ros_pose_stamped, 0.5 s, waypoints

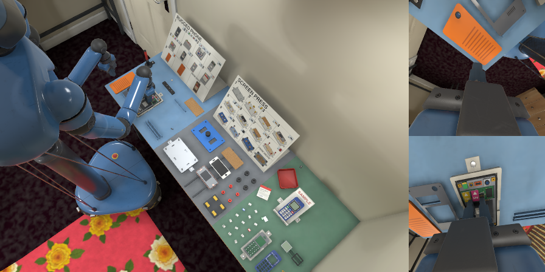R 448 52 25, -10 0 -99, 1 -100 0, 14. L 365 273 93, 0 0 -100, -86 -51 0, 0. Base. Camera 185 -805 1407, 25 32 -92, 79 -61 0
right_pose: {position: {x: 0.4477, y: 0.0518, z: 0.0248}, orientation: {x: 0.999, y: 0.004, z: -0.051, w: 0.001}}
right_gripper: {position: 0.0145}
left_pose: {position: {x: 0.3653, y: 0.2734, z: 0.0931}, orientation: {x: -0.870, y: 0.493, z: 0.000, w: 0.001}}
left_gripper: {position: 0.0000}
base: {forward: 0.0000, left: 0.0000, turn_left: 0.000}

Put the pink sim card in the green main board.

right_pose: {position: {x: 0.4475, y: 0.0515, z: 0.0247}, orientation: {x: 0.999, y: 0.004, z: -0.053, w: 0.001}}
right_gripper: {position: 0.0185}
left_pose: {position: {x: 0.3655, y: 0.2733, z: 0.0930}, orientation: {x: -0.870, y: 0.493, z: 0.000, w: 0.001}}
base: {forward: -0.0001, left: 0.0000, turn_left: 0.000}
